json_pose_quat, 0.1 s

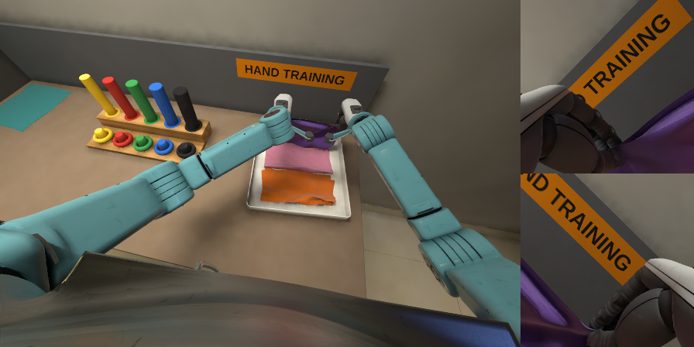R 650 -174 950, 45 2 -89, 89 3 45, 0, tips 14 32 124, 21 45 124, 5 44 124. L 643 12 950, 45 1 -89, -89 -3 -45, 1, tips 14 -40 124, 21 -54 125, 4 -59 124. Base. Head 9 57. Camera 117 10 1412, 53 8 -84, 15 -99 0
{"right": {"position": [0.650, -0.174, 0.950], "rotation": [0.158, 0.678, 0.698, 0.166], "gripper": 0.000, "thumb": [0.014, 0.032, 0.124], "index": [0.021, 0.045, 0.124], "middle": [0.005, 0.044, 0.124]}, "left": {"position": [0.643, 0.012, 0.950], "rotation": [0.164, -0.700, 0.676, -0.161], "gripper": 0.001, "thumb": [0.014, -0.040, 0.124], "index": [0.021, -0.054, 0.125], "middle": [0.004, -0.059, 0.124]}, "base": [0.000, 0.000, 0.000], "head": [0.149, 1.001]}

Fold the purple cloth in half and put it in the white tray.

{"right": {"position": [0.637, -0.174, 0.946], "rotation": [0.162, 0.677, 0.698, 0.168], "thumb": [0.016, 0.039, 0.122], "index": [0.020, 0.041, 0.122], "middle": [0.005, 0.043, 0.123]}, "left": {"position": [0.631, 0.012, 0.945], "rotation": [0.167, -0.699, 0.676, -0.163], "gripper": 0.000, "thumb": [0.016, -0.047, 0.122], "index": [0.020, -0.049, 0.123], "middle": [0.004, -0.058, 0.124]}, "head": [0.147, 1.001]}
